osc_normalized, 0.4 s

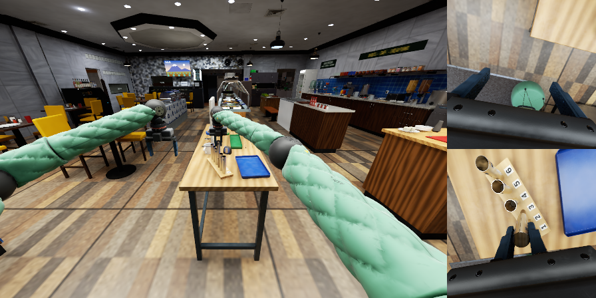R 1075 34 195, 12 1 -99, 6 -100 0, 24. L 810 288 255, 0 0 -100, 0 -100 0, 110. Camera 156 -12 567, 91 1 -41, 1 -100 -1

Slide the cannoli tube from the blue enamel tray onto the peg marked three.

[-0.001, -0.002, -0.052, 0.000, 0.000, 0.000, 1.00, 0.000, 0.001, 0.000, 0.000, 0.000, 0.000, -1.00]
